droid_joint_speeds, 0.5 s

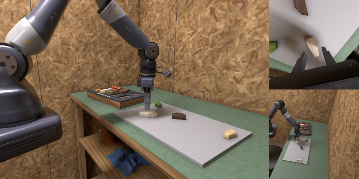R joints 27 45 87 0 48 -148, 481 -209 67, 1 0 -100, -85 -52 -1, 47. Torso joints 499. Camera -89 -609 286, 75 62 -22, 64 -77 0

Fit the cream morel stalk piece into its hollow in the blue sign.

[-0.01, 0.05, -0.01, -0.01, -0.02, 0.03, 0.57, 0.000]
